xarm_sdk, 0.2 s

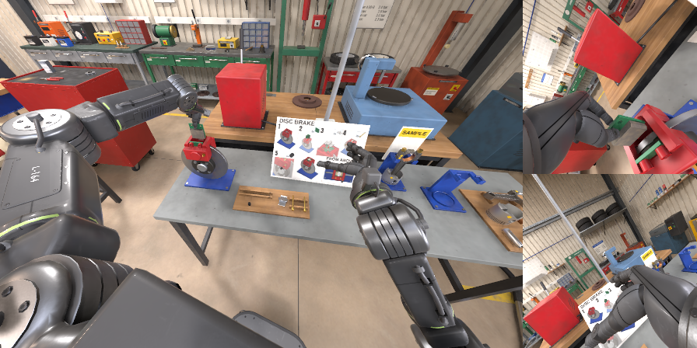R 489 -10 1192, 57 79 -23, 82 -56 9, 81, tips 13 -10 103, 18 89 104, 3 90 105, -11 90 102, -24 88 86. L 606 513 1090, -6 29 -96, -96 -28 -2, 0, tips 12 -32 104, 14 -46 106, 5 -38 54, -9 -35 48, -18 -35 44. Base. Camera 128 33 1457, 64 27 -72, 38 -92 0
right.set_servo_cartesian([489.4, -10.0, 1192.2, 158.7, -75.7, 76.1])
right.set_gripper_position(850)
right.move_thumb(12.5, -10.3, 103.3)
right.move_index(17.8, 89.0, 104.3)
right.move_middle(3.3, 89.6, 105.3)
right.move_ring(-10.5, 89.9, 102.2)
right.move_little(-23.7, 87.8, 85.8)
left.set_servo_cartesian([606.2, 513.1, 1089.7, -178.6, 17.1, -73.4])
left.set_gripper_position(0)
left.move_thumb(12.5, -32.2, 104.2)
left.move_index(13.6, -45.5, 105.7)
left.move_middle(5.3, -37.6, 54.4)
left.move_ring(-8.8, -35.0, 48.2)
left.move_little(-18.2, -34.8, 43.9)
base.move(0.0, 0.0, 0.0)

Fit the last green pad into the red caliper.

right.set_servo_cartesian([489.3, -10.2, 1192.3, 158.5, -75.8, 76.3])
left.set_servo_cartesian([607.0, 513.0, 1083.4, -178.6, 17.0, -73.3])
left.set_gripper_position(3)
left.move_thumb(13.0, -39.8, 101.5)
left.move_index(15.5, -38.0, 103.0)
left.move_middle(5.2, -37.7, 54.4)
left.move_ring(-9.0, -35.1, 47.9)
left.move_little(-17.9, -34.9, 44.0)
base.move(0.1, -0.2, 0.0)
